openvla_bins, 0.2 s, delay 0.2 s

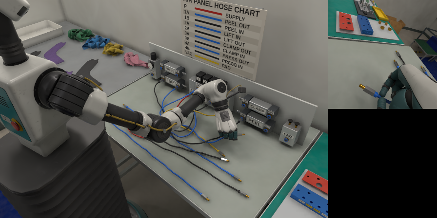R 291 123 1092, 28 74 62, 10 62 -78, 0, tips 16 34 107, 19 49 108, 7 45 62, -10 43 55, -22 42 51. Base. Camera 854, -7 -77 -63

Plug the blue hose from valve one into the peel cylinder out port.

128 129 127 128 128 128 0 128 128 128 128 128 128 128 128 128 128 128 128 128 128 128 128 128 129
